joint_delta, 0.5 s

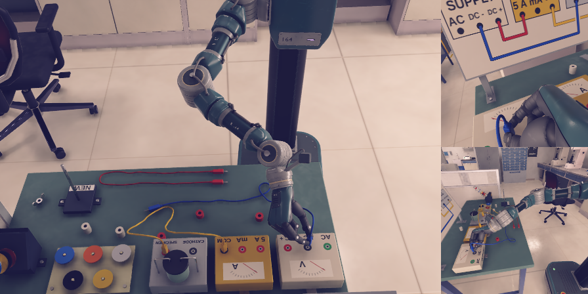R joints 74 23 -82 73 33 -42 114, 764 29 85, 36 65 -67, 88 -47 1, 0, tips 15 37 124, 16 58 125, 7 45 63, -10 43 56, -22 42 51. Torso joints 579. Base. Camera 1321 -95 1039, -66 -9 -75, -9 100 -4

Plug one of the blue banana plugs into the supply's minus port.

R491498501496490506504500t502515495i503485495m500500500r500500500l501499501 B500500500
